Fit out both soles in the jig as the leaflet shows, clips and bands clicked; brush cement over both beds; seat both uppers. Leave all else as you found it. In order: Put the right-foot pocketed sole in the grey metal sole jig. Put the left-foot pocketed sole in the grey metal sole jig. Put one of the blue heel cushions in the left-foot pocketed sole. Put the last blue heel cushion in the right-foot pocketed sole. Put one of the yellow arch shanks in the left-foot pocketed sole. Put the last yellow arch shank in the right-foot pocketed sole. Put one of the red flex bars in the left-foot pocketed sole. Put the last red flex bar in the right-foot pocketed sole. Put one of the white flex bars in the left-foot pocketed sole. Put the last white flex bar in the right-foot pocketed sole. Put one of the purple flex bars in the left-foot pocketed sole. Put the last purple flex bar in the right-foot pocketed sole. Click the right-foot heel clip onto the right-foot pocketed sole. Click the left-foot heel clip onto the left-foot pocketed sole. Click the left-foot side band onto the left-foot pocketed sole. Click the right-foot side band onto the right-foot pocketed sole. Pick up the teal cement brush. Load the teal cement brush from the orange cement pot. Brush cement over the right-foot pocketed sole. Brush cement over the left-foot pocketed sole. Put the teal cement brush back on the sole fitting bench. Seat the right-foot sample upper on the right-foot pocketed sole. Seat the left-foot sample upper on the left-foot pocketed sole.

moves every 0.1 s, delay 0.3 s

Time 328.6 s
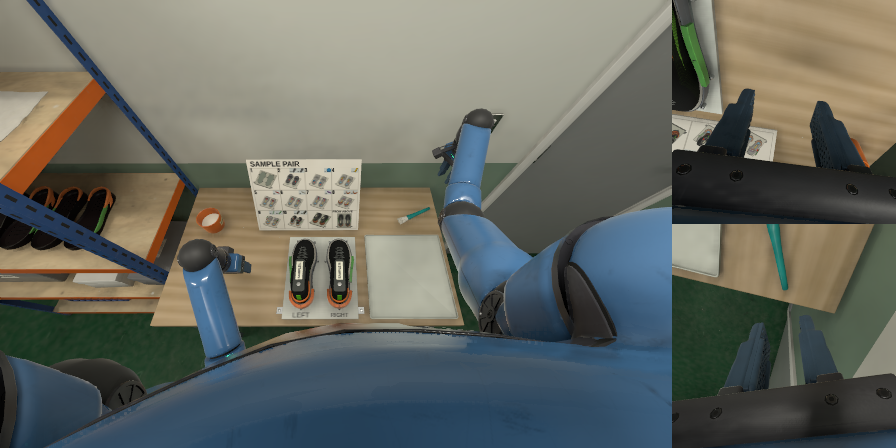C560 R601668396500600500458500591030e575620321 L424680313500598521400500499055e448651230 E490560

hold
hold
hold
hold
hold
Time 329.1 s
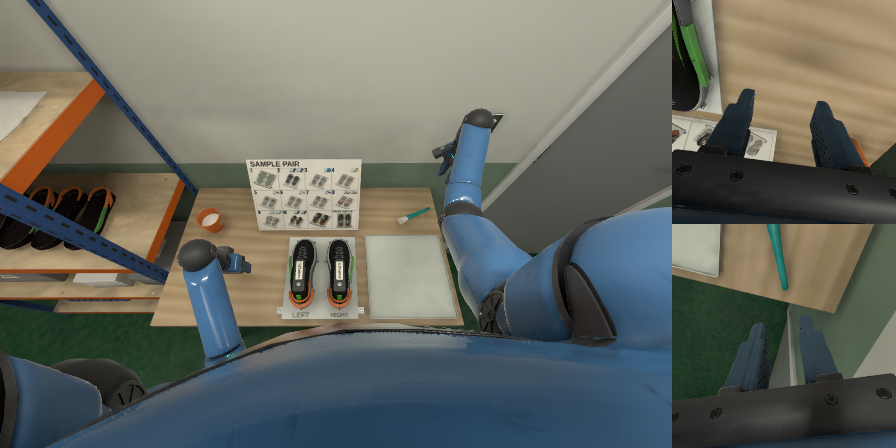C560 R601668396500600500458500591030e575620321 L424680313500598521400500499055e448651230 E490560

hold
hold
hold
hold
hold
